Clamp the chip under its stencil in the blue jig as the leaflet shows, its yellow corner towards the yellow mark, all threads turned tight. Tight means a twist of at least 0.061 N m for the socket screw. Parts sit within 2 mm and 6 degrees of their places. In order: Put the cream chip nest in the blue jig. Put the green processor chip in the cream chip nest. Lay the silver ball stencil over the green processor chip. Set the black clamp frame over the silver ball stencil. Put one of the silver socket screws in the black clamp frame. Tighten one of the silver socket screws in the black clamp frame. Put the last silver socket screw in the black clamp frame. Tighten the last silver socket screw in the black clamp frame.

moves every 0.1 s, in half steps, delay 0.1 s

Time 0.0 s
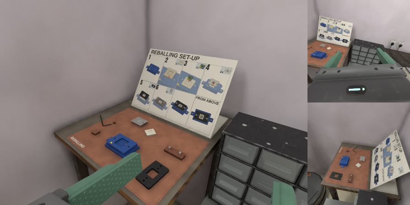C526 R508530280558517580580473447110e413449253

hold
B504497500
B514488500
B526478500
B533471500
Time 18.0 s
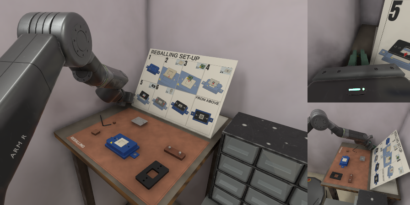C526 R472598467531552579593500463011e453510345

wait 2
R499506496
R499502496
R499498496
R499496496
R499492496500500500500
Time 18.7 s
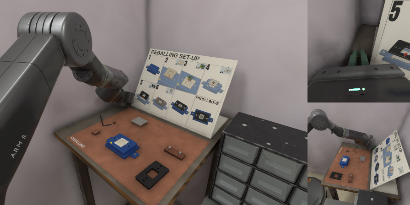C526 R472598467531553579593500463011e453510345

R499490496500500500510
R499492496
hold
hold
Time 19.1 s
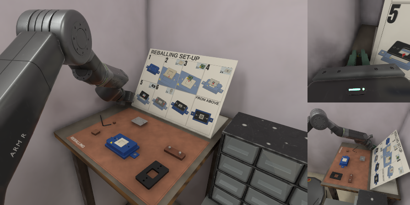C526 R472597466531553579593500463022e453509345

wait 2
R499500498
R500502500
R502504499
R501504497
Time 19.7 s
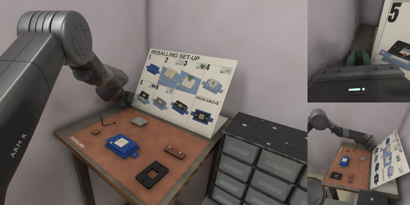C526 R472598467531553579593500463021e453510345

R499506496
R498506497
R499508496
R499512496
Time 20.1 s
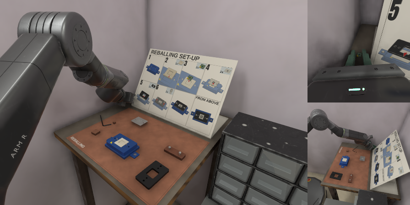C526 R472599466531553579593500463021e453510345

hold
R499514496498500501493
hold
hold
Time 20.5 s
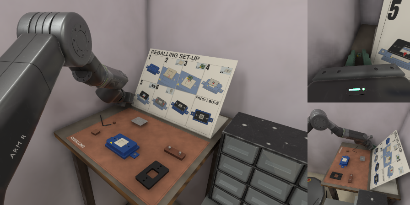C526 R472599466531552580593500463021e453510345

hold
hold
hold
hold
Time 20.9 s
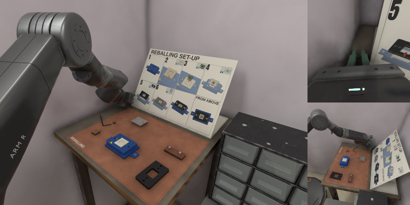C526 R472599467531552580593500463015e453511345

hold
R501498497500500500500
hold
R499498498
hold
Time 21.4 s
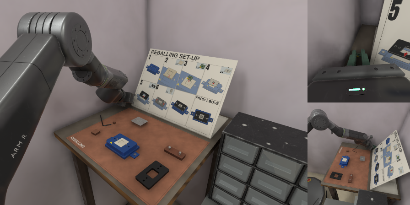C526 R472599467531552580593500464015e453510345

R501498497500500500506
hold
hold
R498498497
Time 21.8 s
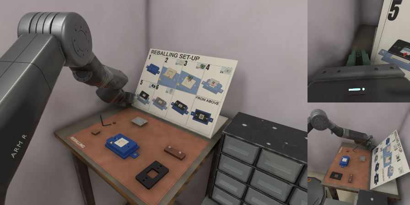C526 R472599467531552580593500464021e453510345

hold
R498506497
R498514494498498501491
R497518492
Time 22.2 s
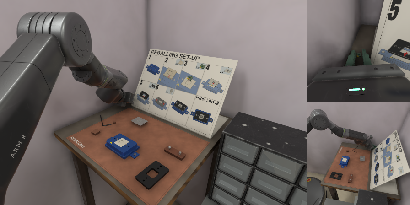C526 R472599467531551580593500464021e453510345

hold
hold
hold
hold
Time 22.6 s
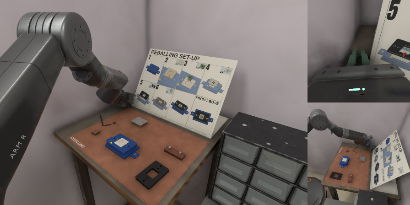C526 R472599466531551580593500464015e453510345

hold
hold
R499504496
R500486493
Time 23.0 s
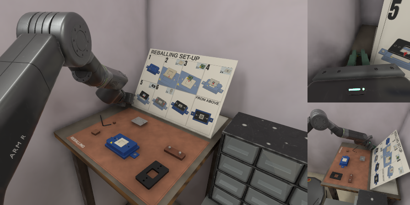C526 R472599466531551580593500464015e453511345

R501452480
R500418464498502501500
R500426435500506500500
R501454411500510500500
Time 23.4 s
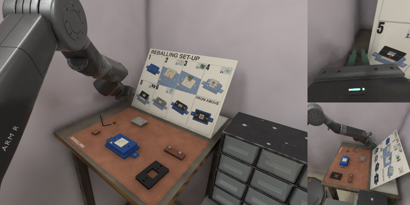C526 R472587461531553579593500463015e453502341

R502478402500510500500
R502492402500510500500
R502498398500512500500
R503498392499514498500
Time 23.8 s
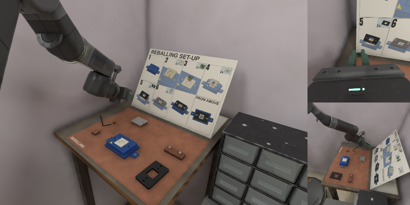C526 R473583440537552577590501457015e448486330

R502498388501512497500
R504500387502512499500
R501500386500514500500
R504500387500514500500
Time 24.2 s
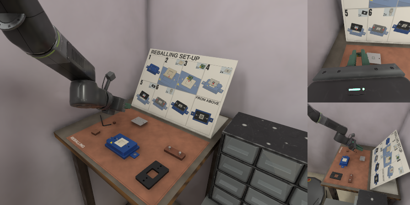C526 R473583416544552574586500449015e443476320

R504500387502512499500
R504500387501512497500
R503500385499514498500
R502504391500514500500
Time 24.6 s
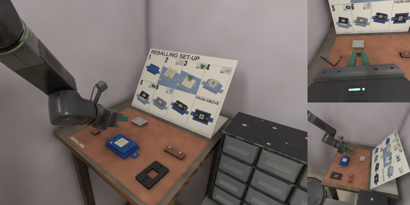C526 R474583391550551569581500441015e439469311

R503518414500510500500
R503532440500506500500
R502534467500504500500
R499526488
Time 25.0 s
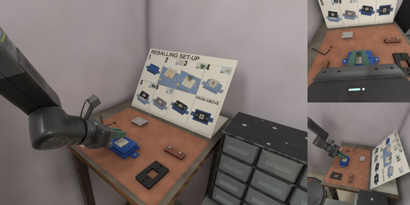C526 R474588374555551566577500436015e436467308

R501514497
hold
hold
hold
hold
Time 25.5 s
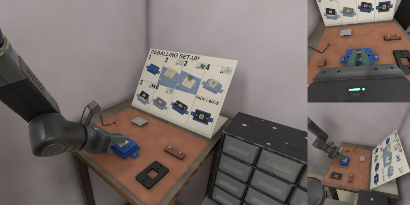C526 R474590374555551566577500436015e436469312

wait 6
R502500499
hold
hold
hold
R499502498494500509500
R499506498486502519500
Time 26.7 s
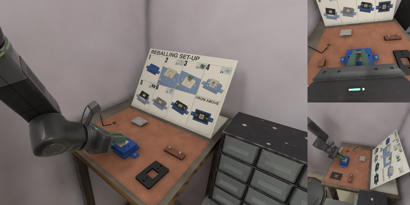C526 R474591374555551566577500436015e436469312

R501506497484502523500
R499504498486500519500
hold
R500500500
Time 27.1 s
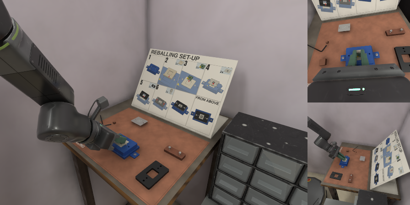C526 R474592374548565559576504435012e441466306

hold
hold
R501498497500500500528
hold
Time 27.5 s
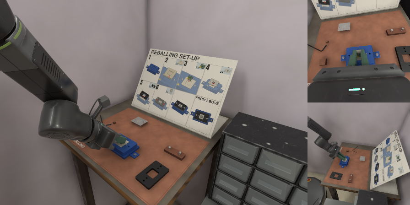C526 R474592374547566559576504435012e442465306

hold
hold
hold
hold
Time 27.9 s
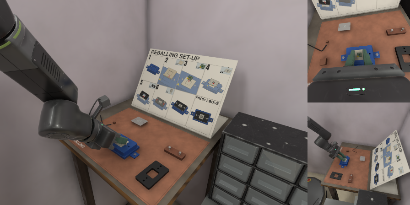C526 R474592374546566559576504435024e442465305

hold
hold
hold
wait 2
R510500493499502498482
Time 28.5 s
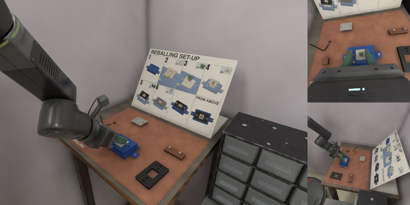C526 R473592375545566560577505436038e441465305

hold
hold
hold
hold
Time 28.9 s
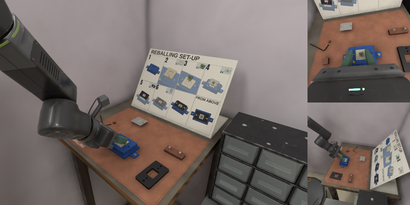C526 R473592375546566560576505436030e442465305

hold
hold
R502500499497500495500
R502504499496498493500
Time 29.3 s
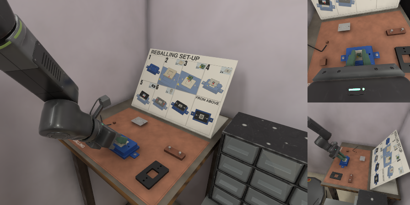C526 R475592374547566559576504435020e442465305

R502506499497498495500
R502504499499500498500
R499502498
R499502498
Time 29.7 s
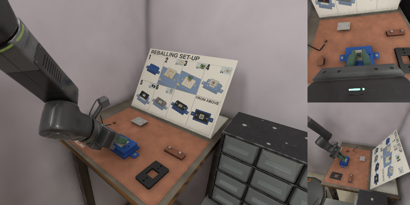C526 R475593374548566558577500436020e442466307

hold
hold
R501502497500500500492
hold
hold
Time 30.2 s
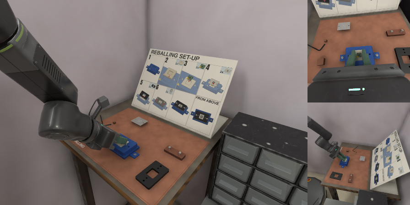C526 R475593374549565558577500436020e441466307

hold
hold
hold
R501502497498500501508
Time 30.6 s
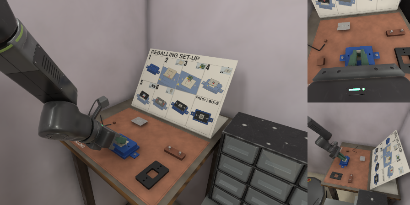C526 R475593374549565558577500436012e441466307

hold
hold
hold
hold
R500498500
